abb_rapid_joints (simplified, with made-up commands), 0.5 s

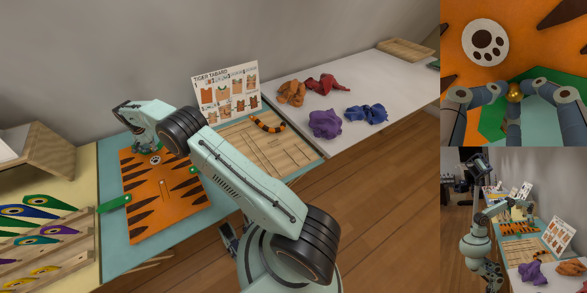R joints -25 58 48 -4 64 -2, 590 292 48, 1 1 -100, 88 48 1, 17, tips 0 -16 145, 15 9 145, -14 9 145. Torso joints 216. Base. Head -28 55. Camera 38 176 692, 50 -27 -82, -47 -88 0
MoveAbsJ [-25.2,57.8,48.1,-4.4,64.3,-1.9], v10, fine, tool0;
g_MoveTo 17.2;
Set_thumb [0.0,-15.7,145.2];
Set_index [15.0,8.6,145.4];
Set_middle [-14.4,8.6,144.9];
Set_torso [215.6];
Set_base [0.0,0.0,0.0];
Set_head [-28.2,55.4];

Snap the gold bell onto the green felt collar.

MoveAbsJ [-25.1,59.9,46.0,-4.3,64.9,-2.0], v20, fine, tool0;
g_MoveTo 1.9;
Set_thumb [0.0,7.1,131.4];
Set_index [-14.1,-8.5,123.0];
Set_middle [14.1,-8.2,123.6];
